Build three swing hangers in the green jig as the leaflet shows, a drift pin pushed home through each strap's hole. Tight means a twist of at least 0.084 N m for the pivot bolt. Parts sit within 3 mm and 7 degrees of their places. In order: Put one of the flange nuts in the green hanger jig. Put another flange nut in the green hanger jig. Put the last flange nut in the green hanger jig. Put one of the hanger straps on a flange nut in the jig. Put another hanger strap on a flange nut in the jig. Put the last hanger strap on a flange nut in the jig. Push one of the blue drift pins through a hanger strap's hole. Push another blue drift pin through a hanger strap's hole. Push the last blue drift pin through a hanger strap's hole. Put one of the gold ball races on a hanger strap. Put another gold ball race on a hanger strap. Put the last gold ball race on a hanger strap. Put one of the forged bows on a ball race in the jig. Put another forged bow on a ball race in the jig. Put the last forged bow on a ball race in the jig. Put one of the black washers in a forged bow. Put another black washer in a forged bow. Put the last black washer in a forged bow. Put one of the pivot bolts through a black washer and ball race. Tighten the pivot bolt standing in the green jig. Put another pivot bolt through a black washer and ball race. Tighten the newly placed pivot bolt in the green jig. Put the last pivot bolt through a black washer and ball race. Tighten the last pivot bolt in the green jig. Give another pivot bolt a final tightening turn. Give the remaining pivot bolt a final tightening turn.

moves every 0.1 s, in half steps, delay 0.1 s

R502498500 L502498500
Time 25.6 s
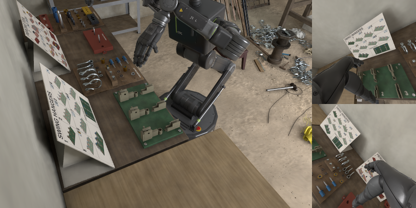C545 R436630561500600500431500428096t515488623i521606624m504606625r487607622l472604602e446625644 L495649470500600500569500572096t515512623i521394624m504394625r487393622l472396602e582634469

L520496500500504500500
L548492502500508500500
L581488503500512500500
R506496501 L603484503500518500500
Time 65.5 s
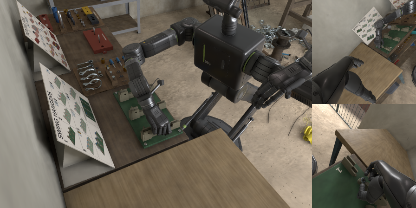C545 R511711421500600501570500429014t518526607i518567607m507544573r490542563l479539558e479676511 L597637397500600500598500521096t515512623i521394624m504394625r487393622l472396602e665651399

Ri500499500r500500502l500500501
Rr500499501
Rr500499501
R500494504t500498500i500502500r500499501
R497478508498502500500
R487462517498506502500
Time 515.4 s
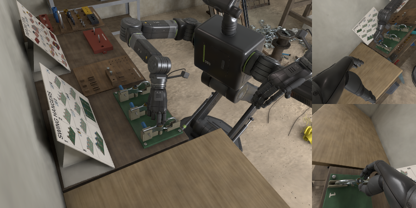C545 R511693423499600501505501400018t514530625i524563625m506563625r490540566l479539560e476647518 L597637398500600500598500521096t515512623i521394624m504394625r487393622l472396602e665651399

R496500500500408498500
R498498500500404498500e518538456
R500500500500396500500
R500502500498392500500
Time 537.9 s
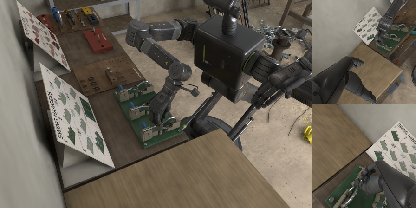C545 R511696422501600500418501443004t514537623i524555625m506558626r490540562l479539557e485643504 L597637398500600500598500521096t515512623i521394624m504394625r487393622l472396602e665651399

R502496500500612502500r500500497e579496421
R500498500502612500500i498494498r500500497l500500498
R500498502502612500500e578516433
R500500504502614500500r500501498l500500498e587500440
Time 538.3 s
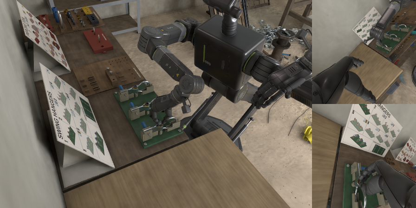C545 R511696422500600500401500517004t514536624i524554625m507558626r490540559l479540554e499642490 L598637398500600500598500521096t515512623i521394624m504394625r487393622l472396602e665651399

R502498502502602500500e592482450
R502496502500564500500
Rt506512496m499489495r499501499l500501499e527494488
hold
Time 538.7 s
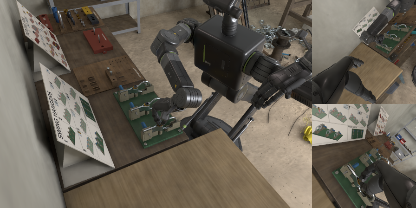C545 R511695421500600501427500569004t512537624i523553625m507559626r491541558l479540552e514641480 L598637397500600500598500521096t515512623i521394624m504394625r487393622l472396602e665651398

hold
Rt507512496i499496498r500501499
Rt502506498i499498499m500494498
Rt495499500i500501500m500501500r500499500
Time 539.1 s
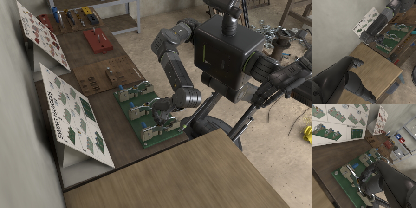C545 R511695422500600500427500569002t518538624i523552624m506558626r490542556l478541551e515640480 L597637398500600500598500521096t515512623i521394624m504394625r487393622l472396602e665651399

Rt494498500i500502500m500502500r500499501
Rt495497500i500503500m500502500
Rt497497500i500503500m500502500
Rt499496500i500504501m500503500
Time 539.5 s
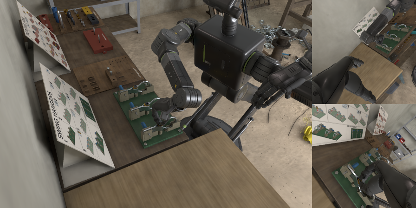C545 R511695421500600500427500569008t512535624i523555624m507562627r490541557l478541551e515640480 L597637397500600500598500521096t515512623i521394624m504394625r487393622l472396602e665651399

Rt501495500i500509501m500504499r500500503l500498502
Rt502496501i500511501l500499505
Rt503497500i500509500m500501499l500499505
Rt502499500i500502500r500500505
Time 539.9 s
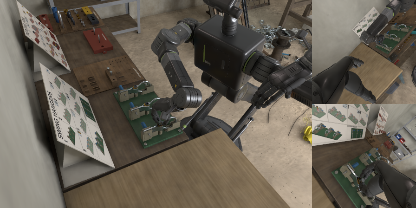C545 R511695422500600501427500568020t513530624i524565625m507566626r490541560l478539555e515640480 L597637398500600500598500521096t515512623i521394624m504394625r487393622l472396602e665651399

R500498502m500499500
Rr500500504l501500502
Ri500499500r500500502
Rr500500502
Rl500500502
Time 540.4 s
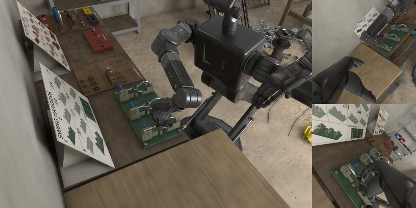C545 R511696421500600500427500568020t515530624i524565625m507565626r490540565l479539558e515640480 L597637398500600500598500521096t515512623i521394624m504394625r487393622l472396602e665651399

R500494504t500498500i500502500m500502499
R499480506500498500500
R495468510500492500500m500501500
R486468523500480500500
R475476538500470500500e444476543
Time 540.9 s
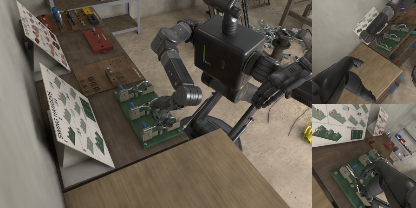C545 R511692422500600501426500567024t514528624i524566625m507566625r490540566l479539560e514638481 L597637397500600500598500521096t515512623i521394624m504394625r487393622l472396602e665651399

R466482551498464500500e426482555
R461484558498462500500e428476567
R457484564500460500500e434466574
R456490568502460500500e439468580
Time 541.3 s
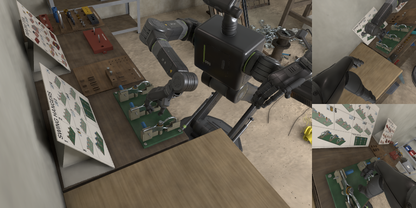C545 R504689431500600499412500547024t514528624i524567625m507566625r490540566l479539560e500632493 L597637398500600500598500521096t515512623i521394624m504394625r487393622l472396602e665651398

R454490570500460500500e441474583
R452492572500462500500
R452492572500462500500
R450494575502460498500
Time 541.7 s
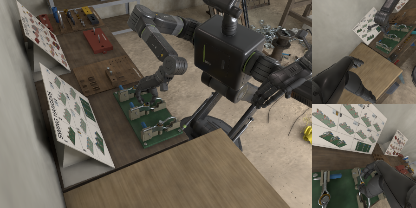C545 R495687444500600500402500521024t514528624i524567625m507566625r490540566l479539560e487627510 L597637398500600500598500521096t515512623i521394624m504394625r487393622l472396602e665651399

R448496575502460500500
R448496577500460500500e458506618
R449498579500462500500e466510621
R449498579500462500500e473520627
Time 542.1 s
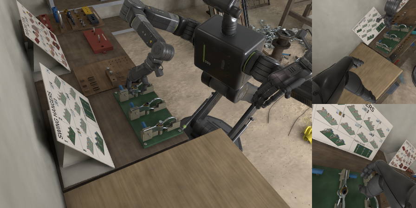C545 R485686459500600500400500492024t514528624i524567625m507566625r490540566l479539560e477628533 L597637398500600500598500521096t515512623i521394624m504394625r487393622l472396602e665651399

R447500579500462500500e481530628
R445500579500460500500e490540633
R447500579500460500500e500544637
R447504581500460500500e511550632
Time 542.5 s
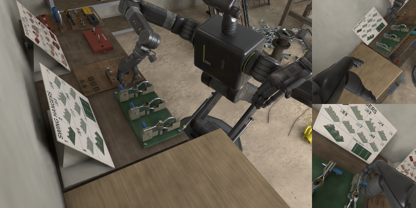C545 R473686475500600500406500465024t514528624i524567625m507566625r490540566l479539560e473633559 L597637398500600500598500521096t515512623i521394624m504394625r487393622l472396602e665651399

R447504583500460500500
R445504581500462500500
R445506581500460500500
R445510581500460500500
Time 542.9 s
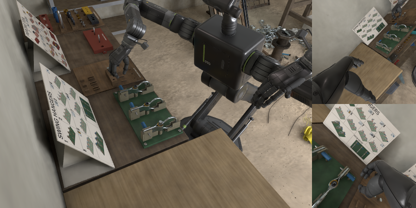C545 R462688491500600500419500441024t514528624i524567625m507566625r490540566l479539560e476644585 L597637398500600500598500521096t515512623i521394624m504394625r487393622l472396602e665652399

R448512577500462500500
R452512570500466500500
R462510553500472500500
R475510536500480500500
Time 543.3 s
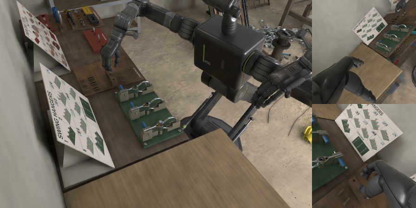C545 R452690506501600500438500422024t514528624i524567625m507566625r490540566l479539560e484655601 L597637398500600500598500521096t515512623i521394624m504394625r487393622l472396602e665652399

R490504519
hold
R500498500
hold
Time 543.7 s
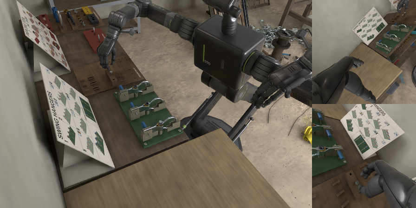C545 R448691511501600500445500416024t514528624i524567625m507566625r490540566l479539560e487657605 L597637398500600500598500521096t515512623i521394624m504394625r487393622l472396602e665652399

hold
hold
hold
R502500498
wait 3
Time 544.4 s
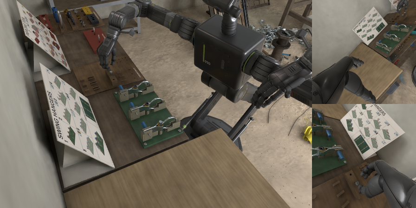C545 R448692511501600500445500417024t514528624i524567625m507566625r490540566l479539560e486657604 L597637398500600500598500521096t515512623i521394624m504394625r487393622l472396602e665652399

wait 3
R502516502
R502532504
R503536506
R502528504500500502500
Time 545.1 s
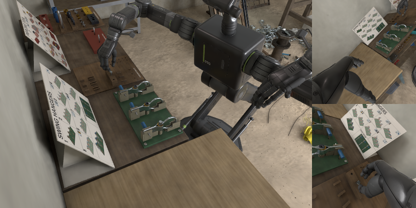C545 R449695511501600500445500417024t514528624i524567625m507566625r490540566l479539560e487658605 L597637398500600500598500521096t515512623i521394624m504394625r487393622l472396602e665652399

R500524502
R500520500
R500512500
hold
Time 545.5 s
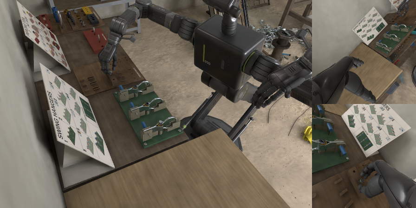C545 R449700512500600500445500417024t514528624i524567625m507566625r490540566l479539560e487659606 L597637398500600500598500521096t515512623i521394624m504394625r487393622l472396602e665652399

hold
Rt501502500i500498500m500497500
Rt501504500i500495500m500495500
Rm500495500
Rt500503500i500495500m500495500
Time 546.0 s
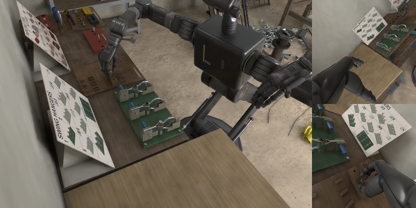C545 R449701512500600500445500417020t515529624i524565625m507564625r490540566l479539560e487659606 L597637398500600500598500521096t515512623i521394624m504394625r487393622l472396602e665652399

Rt500503500i500495500m500495500
Ri500495500m500494500
Rt500503501i500495500m500500499
Rt500503500i500500499m500501499
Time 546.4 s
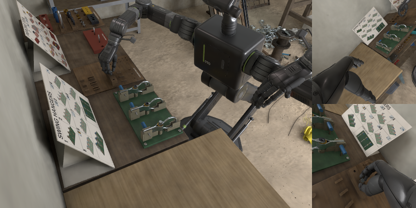C545 R448701511500600500445500417011t515533624i524559626m507559626r490540566l479539560e487659606 L597637398500600500598500521096t515512623i521394624m504394625r487393622l472396602e665652399

Rt500504500i500501499
Rt500505500i500501500
Rt500502500i499498500m500499500
Rt500505498i499494499m499496499r500500498l500500498
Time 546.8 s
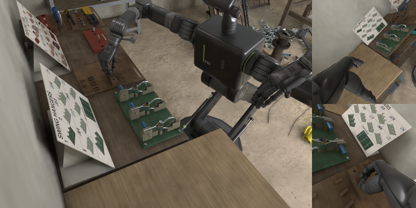C545 R449701512500600500445500417009t515536625i524560625m507560625r490540566l479539560e487659606 L597637398500600500598500521096t515512623i521394624m504394625r487393622l472396602e665652399

Rt500507497i499493498m499495498r500500497l501500497
Ri499495498
Rt500505499i499497499r500500497l501501497
Rr500500497
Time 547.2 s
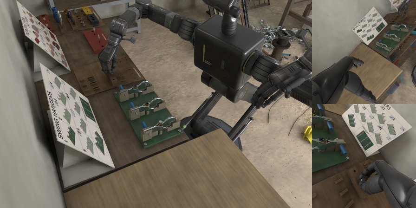C545 R449701512500600500445500417006t515537624i524557625m506559625r490540564l479539557e487659606 L597637398500600500598500521096t515512623i521394624m504394625r487393622l472396602e665652399

Rl500500498
Rr500500497l500500498
R500490502
R500474502
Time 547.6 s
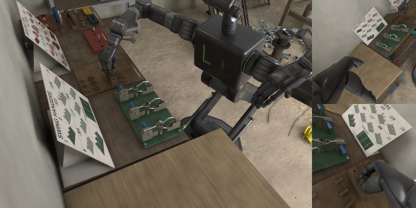C545 R449701512500600500445500417006t515537624i524557625m506558625r490540561l479540555e487659606 L597637398500600500598500521096t515512623i521394624m504394625r487393622l472396602e665652399

R500458500r500501499l500501499
R502454498500498500500
R513450487500496500500
R527446470500492500500
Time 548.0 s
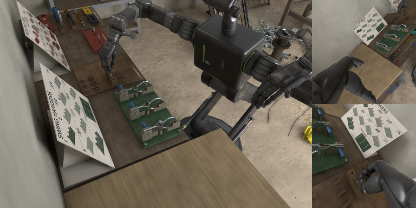C545 R449695511500600500445500416006t515537624i523557625m506558625r490541559l479541553e487658605 L597637398500600500598500521096t515512623i521394624m504394625r487393622l472396602e665651399

R546448448500488500500e477464466 Le500500502
R562454428500484500500t500506498i500496499r499501499e472454454
R573464415500482500500
R579476411500482498500
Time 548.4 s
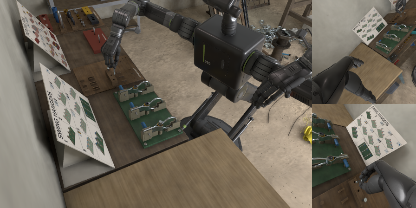C545 R457684502499600500452500412006t515537624i524557625m506558625r490541558l478541553e483652599 L597637398500600500598500521096t515512623i521394624m504394625r487393622l472396602e665651399

R577482411500484498500i499497499
R577488413500486500500t500507498l500500499e471456422
R577492411500486500500i499497499m500496499r500501499e476450414
R579496411500484500500t501507498i499496499
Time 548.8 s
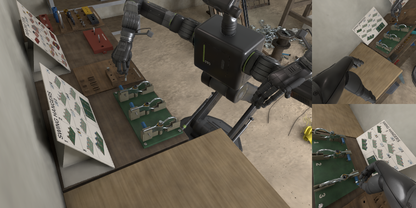C545 R473681484500600501462501407005t515537624i524556625m506558625r490542558l478541553e476643584 L597637398500600500598500521096t515512623i521394624m504394625r487393622l472396602e665651399

R577500413498484500500r500501499
R573502415498486500500l500501499
R562506430498488498500r500500499e495474420
R548504448498490498500
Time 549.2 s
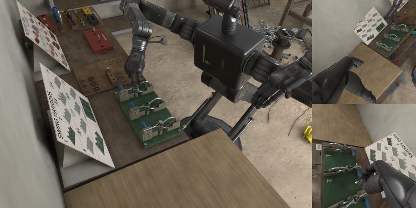C545 R488681465500600501473501404005t515537624i524556625m506558625r490543557l478541552e473635565 L597637398500600500598500521096t515512623i521394624m504394625r487393622l472396602e665652399

R528502471
R513502491
hold
R500498504
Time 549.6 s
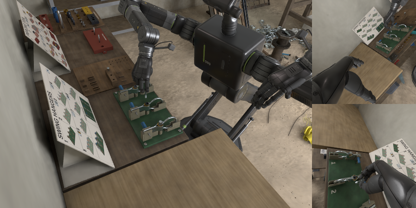C545 R495682458500600500477500403005t515537624i524556625m506558625r490543556l478542551e473632556 L597637397500600500598500521096t515512623i521394624m504394625r487393622l472396602e665651399

hold
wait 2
R498498504
hold
hold
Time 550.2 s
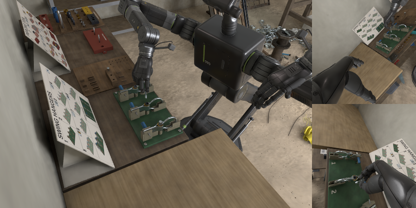C545 R495682458500600500477500403005t515537624i524556625m506558625r490543556l478542551e472633556 L597637398500600500598500521096t515512623i521394624m504394625r487393622l472396602e665652399

hold
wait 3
R505498490500500502500
R508500475
R510506471
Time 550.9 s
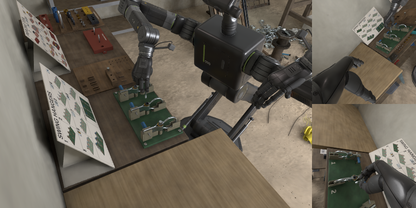C545 R495682457500600500477500403005t515537624i524556625m506558625r490543556l478542551e473632555 L597637398500600500598500521096t515512623i521394624m504394625r487393622l472396602e665652399

R508510477
R503512490
R500510498
R500506502
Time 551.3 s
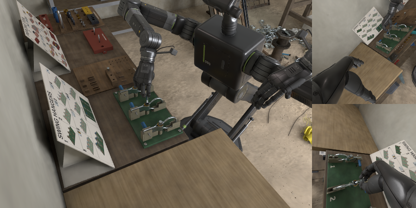C545 R497684452500600501477500403005t515537624i524556625m506558625r490543556l478542551e473632549 L597637397500600500598500521096t515512623i521394624m504394625r487393622l472396602e665652399

R500502502
R500504502
R500504504
R500502504
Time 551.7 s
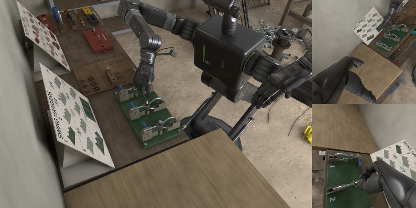C545 R497686452500600500477500403005t515537624i524556625m506558625r490543556l478542551e472633549 L597637398500600500598500521096t515512623i521394624m504394625r487393622l472396602e665651399

hold
hold
R500500504
R498504502
R498506502
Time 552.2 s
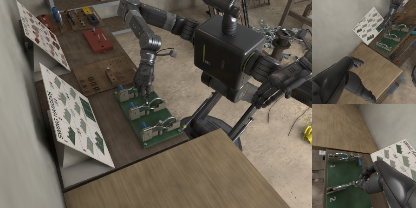C545 R497686452500600500477500403005t515537624i524556625m506558625r490543556l478542551e472633549 L597637398500600500598500521096t515512623i521394624m504394625r487393622l472396602e665652399

R500506502
R500502504
hold
hold
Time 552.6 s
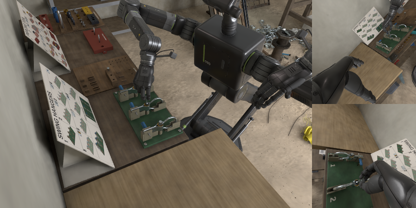C545 R497688452500600500477500403005t515537624i524556625m506558625r490543556l478542551e472634549 L597637397500600500598500521096t515512623i521394624m504394625r487393622l472396602e665652399

hold
R500504502
R498510502t500507498i499495498m501495498
R498514502
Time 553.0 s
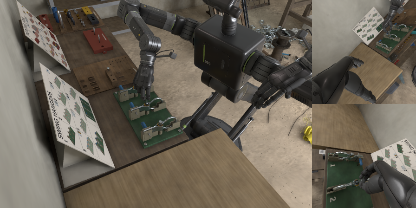C545 R497688452500600500477500403005t515537624i524556625m506558625r490543556l478542551e472634549 L597637398500600500598500521096t515512623i521394624m504394625r487393622l472396602e665652399

R498512502500496500500
R498508502500484500500
R498502502498472500500e497510510
R500498502498466500500
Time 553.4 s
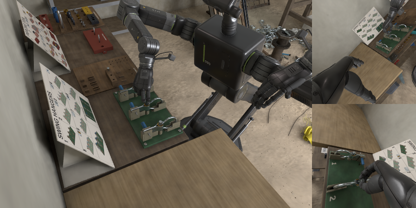C545 R496691451500600501484501401005t515537624i524555625m507558625r490543556l478542551e471636549 L597637397500600500598500521096t515512623i521394624m504394625r487393622l472396602e665652399

R500498502500462500500
R500500502500462498500
R498500502500462498500
R498500504500462500500
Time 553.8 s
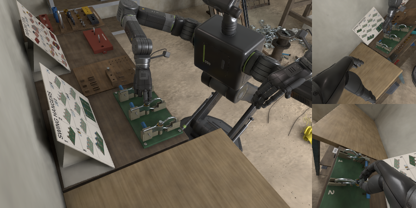C545 R496691451500600500510500400005t515537624i524555625m507558625r490543556l478542551e470639550 L597637398500600500598500521096t515512623i521394624m504394625r487393622l472396602e665652399

R500500504500462500500
R500500502500464500500
R500500502500464500500e497516488
R500500502500462500500
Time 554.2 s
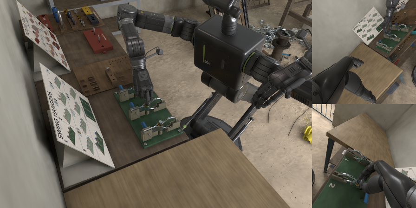C545 R496692451500600501535501406005t515537624i524555625m507558625r490543556l478542551e469644549 L597637398500600500598500521096t515512623i521394624m504394625r487393622l472396602e665652399

R500498502498462500500t501508498m499496498
R500500502500462498500
R500500502500462500500
R500500502500462500500
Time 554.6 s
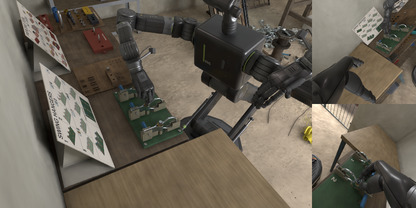C545 R496692451500600500559500419005t515537625i524555625m506558625r490543556l478542551e468648546 L597637398500600500598500521096t515512623i521394624m504394625r487393622l472396602e666651399

R500500502500464500500
R500498502500464500500e502508472
R500500502500462500500
R500500502500462500500
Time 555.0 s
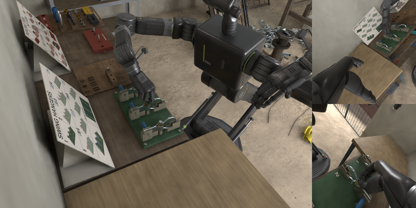C545 R496692451500600500578500438005t515537625i524556625m506558625r490543556l478542551e468651541 L597637398500600500598500521096t515512623i521394624m504394625r487393622l472396602e665651399

R500500502500464500500
R500500502500464500500
R500500502500462500500e507504467
R498500502500462500500
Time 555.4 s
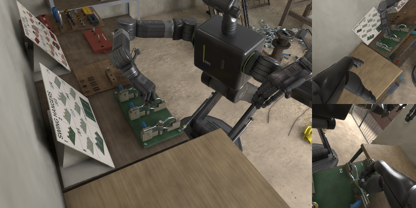C545 R496692451500600500592500460005t515537625i524556625m506558625r490543556l478542551e469654535 L597637398500600500598500521096t515512623i521394624m504394625r487393622l472396602e665652399

R500498502500462500500
R500500502500464500500
R500500502500464500500
R500500502502462500500e515496461
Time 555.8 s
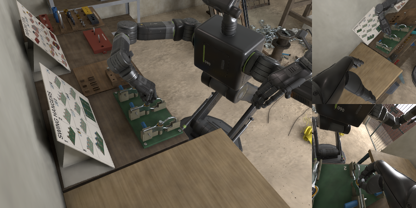C545 R496693451500600500599500486005t515537625i524556625m506558625r490543556l478542551e471654528 L597637398500600500598500521096t515512623i521394624m504394625r487393622l472396602e665652399

R500498502502462500500t502508497i499496499
R500498502500462500500
R500500502500464500500
R500500502500464500500
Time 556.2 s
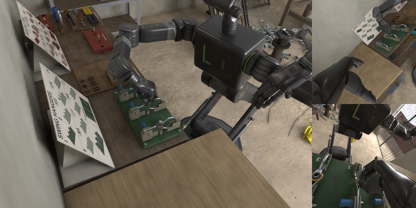C545 R496693451500600500599500513005t516537624i524556625m506558625r490543556l478542551e474654520 L598637398500600500598500521096t515512623i521394624m504394625r487393622l472396602e665651399

R502500502500462500500
R502500502500462500500
R500500502500462502500e517490468
R500500502500464500500e518482472
